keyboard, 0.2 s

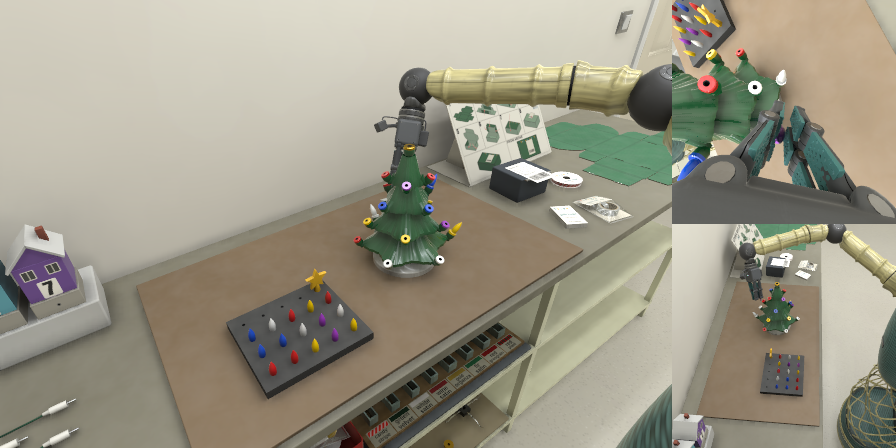R 134 463 898, -21 89 -40, 18 44 88, 12. Base. Camera 1466, -3 54 84, 100 5 0

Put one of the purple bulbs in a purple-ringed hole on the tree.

> d23 f17 s5 k2 e2 x12
